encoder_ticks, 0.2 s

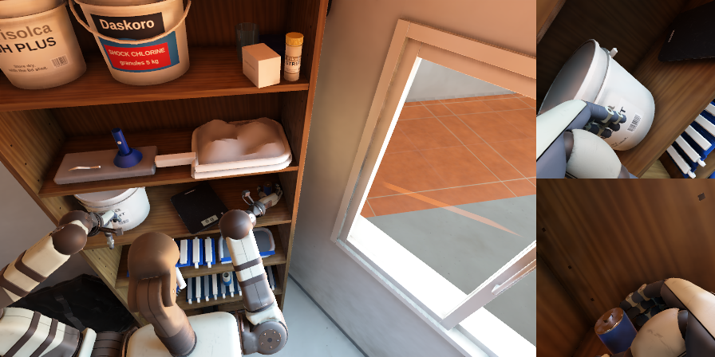R joints 141 -10 7 110 59 25 135, 611 -311 42, 98 -7 -18, -8 -100 0, 56, tips 13 5 105, 18 73 105, 3 73 105, -10 74 102. L joints 170 42 63 112 82 -30 -25, 399 214 150, 0 0 -100, -100 0 0, 81, tips 13 10 103, 18 -89 104, 3 -89 105, -11 -90 102. Torso joints 786. Camera -189 -151 921, 69 -14 -71, -17 -98 2
3655,1936,2123,3301,2722,2328,3587,56,13,5,105,18,73,105,3,73,105,-10,74,102,3981,2528,2770,3327,2984,1709,1762,81,13,10,103,18,-89,104,3,-89,105,-11,-90,102,786

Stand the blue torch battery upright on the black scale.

3655,1936,2123,3301,2722,2329,3587,41,13,14,105,18,65,105,3,65,105,-10,66,102,3981,2528,2770,3327,2984,1709,1762,81,13,10,103,18,-89,104,3,-89,105,-11,-90,102,786
